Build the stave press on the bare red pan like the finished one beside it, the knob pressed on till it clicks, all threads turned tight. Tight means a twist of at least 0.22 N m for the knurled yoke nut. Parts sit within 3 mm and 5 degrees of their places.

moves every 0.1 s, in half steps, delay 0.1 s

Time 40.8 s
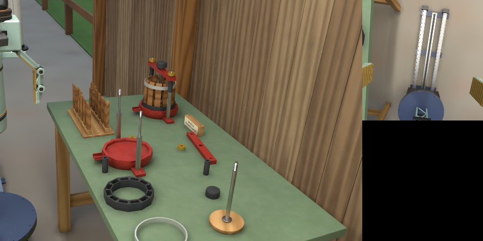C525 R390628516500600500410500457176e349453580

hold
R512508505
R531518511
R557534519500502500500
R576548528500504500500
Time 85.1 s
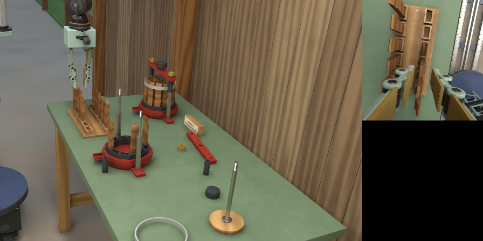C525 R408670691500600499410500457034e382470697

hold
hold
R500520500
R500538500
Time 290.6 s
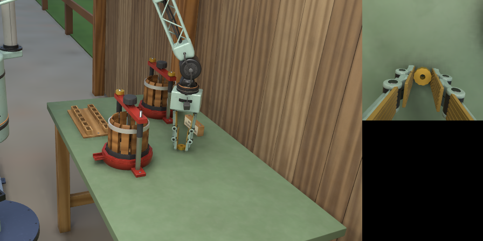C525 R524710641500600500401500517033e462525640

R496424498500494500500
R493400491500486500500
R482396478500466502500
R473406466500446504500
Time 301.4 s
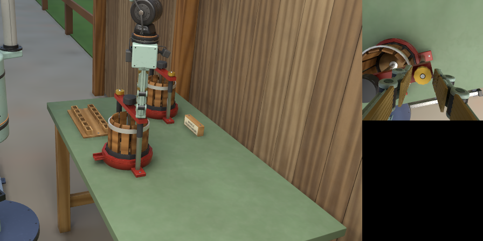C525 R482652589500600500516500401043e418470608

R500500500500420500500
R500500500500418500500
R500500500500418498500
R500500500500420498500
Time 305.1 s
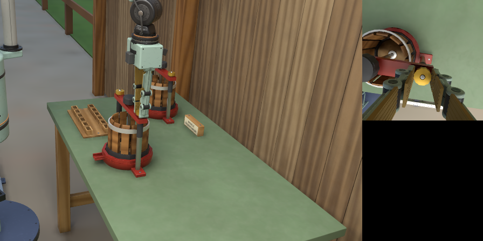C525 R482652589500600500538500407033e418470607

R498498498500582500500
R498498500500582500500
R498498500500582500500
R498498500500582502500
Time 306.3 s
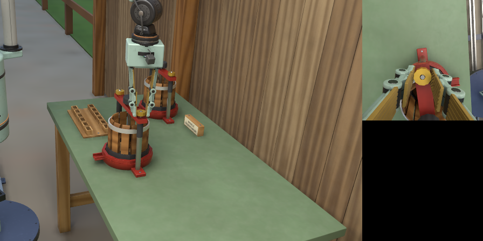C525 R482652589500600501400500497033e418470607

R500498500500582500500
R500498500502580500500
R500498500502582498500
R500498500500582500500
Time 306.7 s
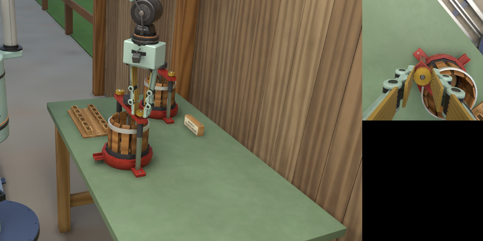C525 R482652589500600501417500555033e418470607

R500498500500580500500
R500500500500580500500
R502500500500582500500
R502500500500582500500
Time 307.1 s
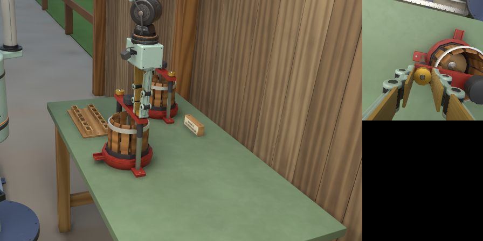C525 R482652589500600500464500593033e418470608

R502500500500568500510
R500498498500542498500
R500498498500500498500
R502498498500454500500
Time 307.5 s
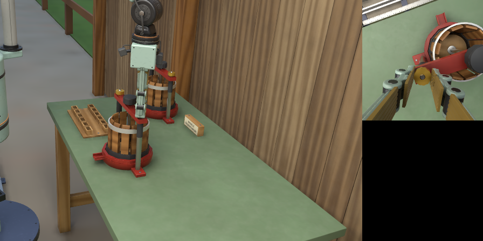C525 R482652589500600500504500600033e418470608

R502498500500426500500
R502498500500416500500
R498500500500416500500
R500502500500418500500
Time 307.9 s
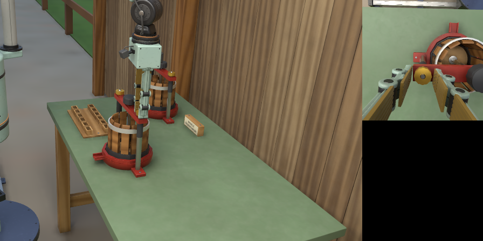C525 R482652589500600500453500588043e418470608

R500502500500420500500
R500500500500420500500
R500500500500418500500
R500500500500418500500
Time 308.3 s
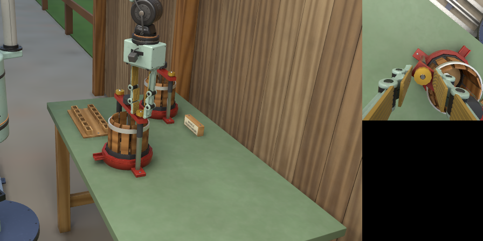C525 R482652589500600500414500552043e418470608

R500500500500420500500
R500500500500420500500
R500500500500418500500
R500500500500418500500
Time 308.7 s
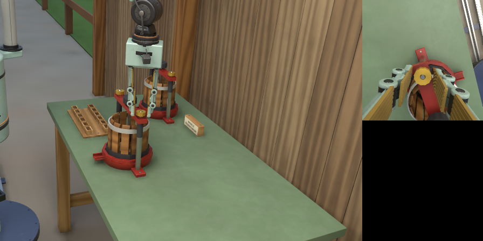C525 R482652589500600500400500492043e418470608

R500500500500418500500
R498500500500420500500
R500500500500420500500
R500500500500418500500
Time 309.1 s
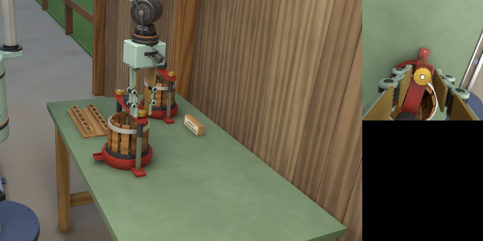C525 R482652589500600500423500436043e418470608

R500500500500418500500
R500500500500420500500
R500500500500420500500
R500500500500420500500
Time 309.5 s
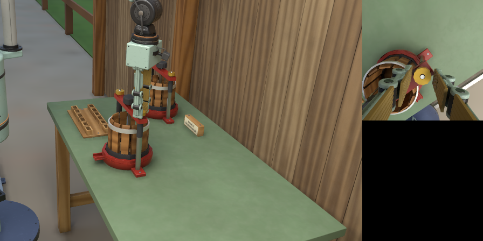C525 R482652589500600500482500402043e418470607

R500500500500418500500
R500500500500418500500
R500500500500420500500
R500500500500420500500
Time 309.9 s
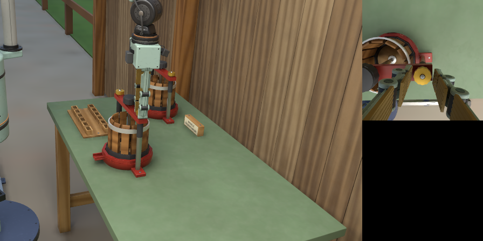C525 R482652589500600500536500407043e418470607

R500500500500418500500
R500500500500418500500
R500500500500420500500
R500500500500420500500
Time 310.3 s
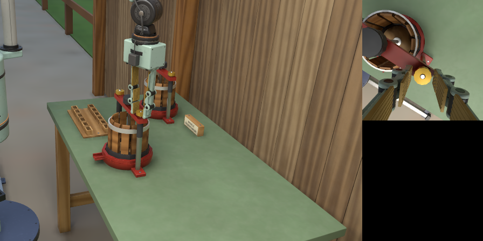C525 R482652589500600500587500451043e418470607

R500500500500418500500
R500500500500418500500
R500500500500420498500
R500500500500420498500
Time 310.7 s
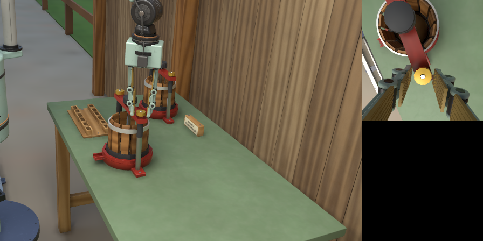C525 R482652589500600500599500511043e418470607

R500500498500418500500
R500500500500418500500
R500500500500420500500
R500498500500424500460
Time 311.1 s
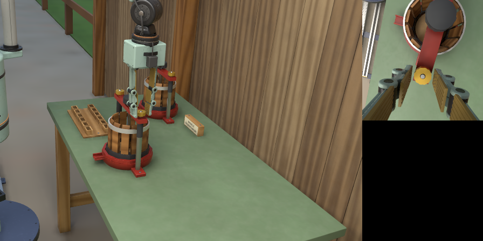C525 R482652589500600500580500560043e418470607

R500500500500446500460
R500500500500470500460
R500500500500488500500
R500500500498496500466
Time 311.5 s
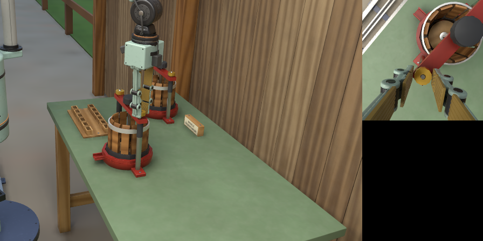C525 R482652589500600500548500587033e418470607

hold
R500500500500502500500
hold
hold
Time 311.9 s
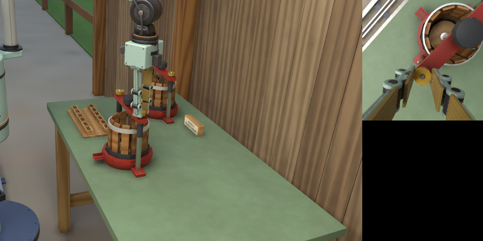C525 R482652589500600500547500588033e418470608

R500500498500534500500
R500500498500568500500
R500500498500582500500
R500500498500582500500
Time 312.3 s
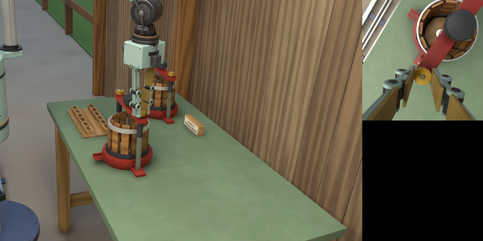C525 R482652589500600500567500574033e418470608

R500500498500582500500
R500500498500582500500
R500500498500582500500
R500500498500582500500
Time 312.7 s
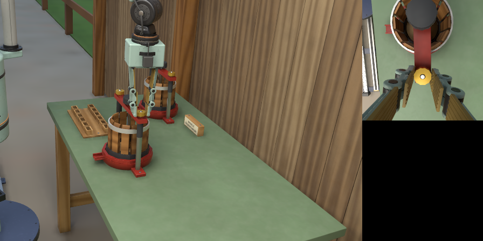C525 R482652589500600500598500521033e418470607

R500500498500582500500
R500500498500582500500
R500500498498582500500
R500500498498582500500
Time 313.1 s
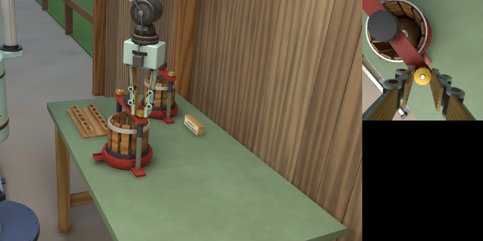C525 R482652589500600501588500453033e418470608

R500500498500582500500
R500500498502582500500
R500500498500582500500
R500500498498582500500
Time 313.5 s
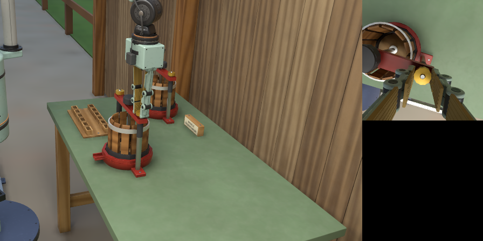C525 R482652589500600501545501411032e418470607

R502500498500582500500
R502500498500580500500
R502500498500580500500
R502500498500582500500
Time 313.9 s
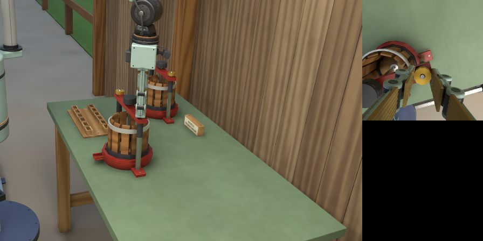C525 R482652589499600500485500401032e418470607

R500500498500582498500
R500500498498582498500
R500500498500582500500
R502500498500580500500
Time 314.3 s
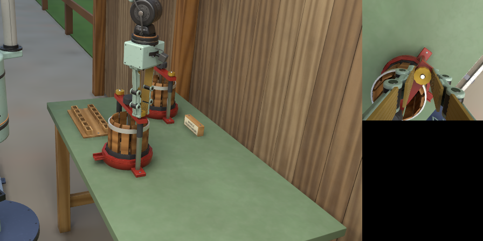C525 R482652589500600500430500428032e418470607

R500500498500580500500
R500500498498582500500
R500500498500582500500
R500500500500582500500
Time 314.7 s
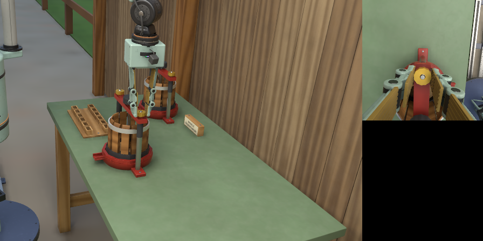C525 R482652589500600500402500482032e418470607

R500500500500582500500
R500500500500580500500
R500500500500580500500
R500500500500582500500
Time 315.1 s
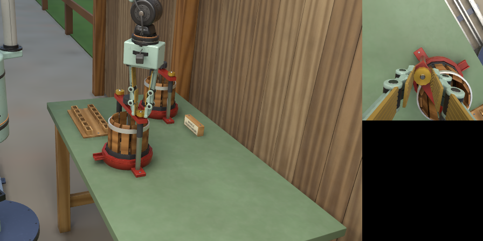C525 R482652589500600500409500542032e418470608

R502500500500582500500
R502500498500582500500
R502500500500582500500
R502500498500582498500
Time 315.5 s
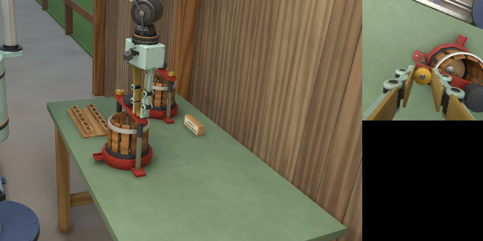C525 R482652589500600500444500583032e418470608

R502500498500580498500
R502500498500566500511
R502500498500542500500
R502500498500502498500
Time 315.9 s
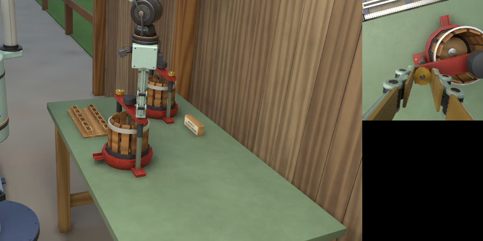C525 R482652589499600500502500600033e418470607

R500500500500456498500
R500500502500426500500
R500500502500418500500
R500500500500418500500
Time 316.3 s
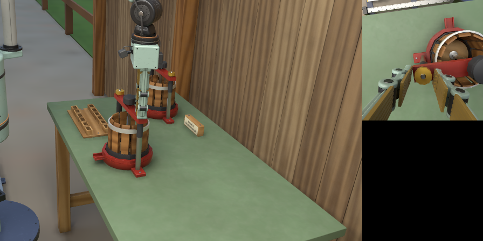C525 R482652589500600500475500597043e418470607

R498500500500418500500
R500500500500418500500
R500500500500418500500
R500500500500420500500
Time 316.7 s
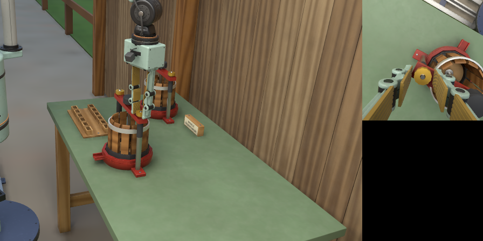C525 R482652589500600500418500558043e418470607

R500500500500420500500
R500500500500418500500
R500500500500418500500
R500500500500420500500
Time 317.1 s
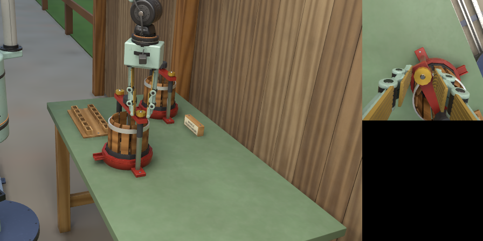C525 R482652589500600500400500507043e418470607

R500500500500420500500
R500500500500418500500
R500500500498418500500
R500500500498420500500
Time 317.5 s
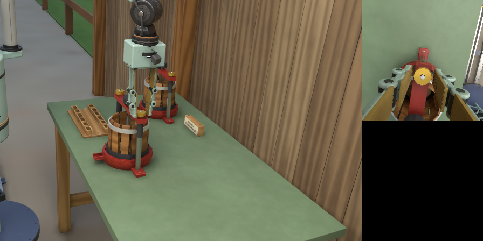C525 R482652589500600500419500442043e418470607

R500500500500420500500
R500500498500418500500
R500500498500420500500
R500500500500420500500
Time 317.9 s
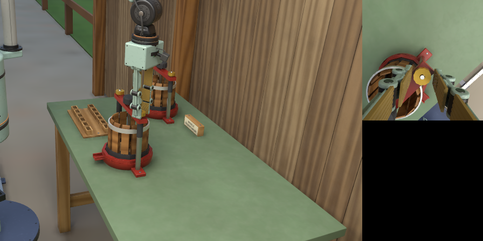C525 R482652589500600500460500408043e418470607

R500500500500420500500
R500500500500418500500
R500500500500418500500
R500500500500418500500
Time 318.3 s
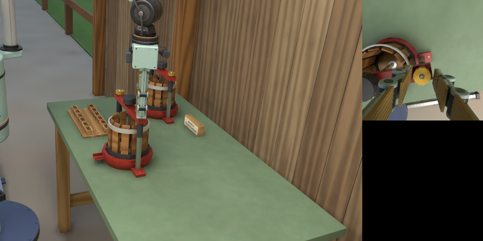C525 R482652589500600500528500404043e418470607

R500500500500420500500
R500500500498420500500
R500500500498418500500
R500500502500418500500
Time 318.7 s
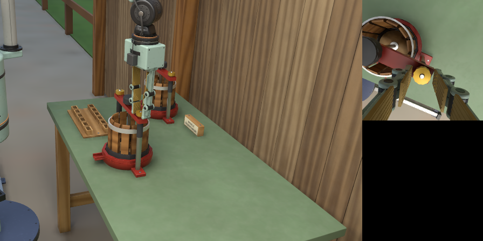C525 R482652589500600500573500432043e418470607

R500500500500420500500
R500500500500420500500
R500500500500418500500
R500500500500418500500
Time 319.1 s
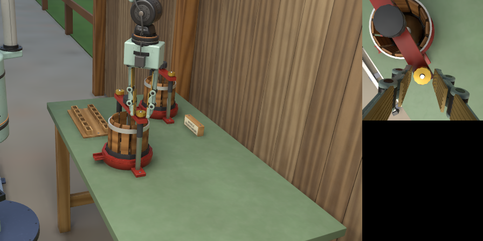C525 R482652589500600500599500487043e418470607

R500500500500420500500
R500500500500420500500
R500500500500420500500
R500500500500418500500
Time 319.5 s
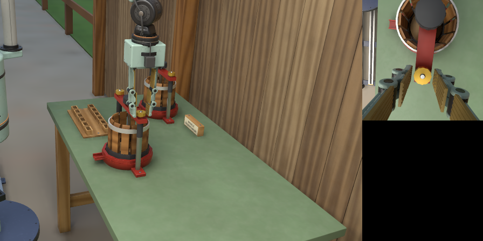C525 R482652589500600500588500547043e418470607

R500500500500422500460
R500500500500446500460
R500500500500472500460
R500500500500488500500
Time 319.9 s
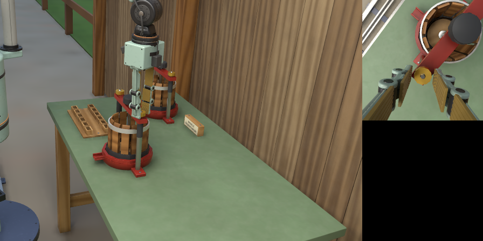C525 R482652589500600500552500586043e418470607

R500500500500496500467
hold
hold
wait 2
R500500500500534500500
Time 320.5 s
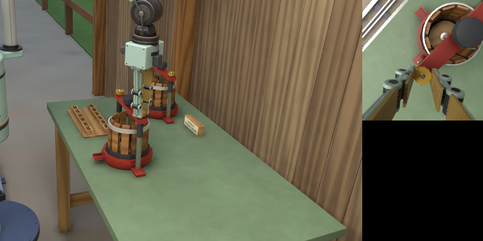C525 R482652589500600500547500588032e418470607

R500500500500570500500
R500500500500582500500
R500500500500580500500
R500500500500580500500
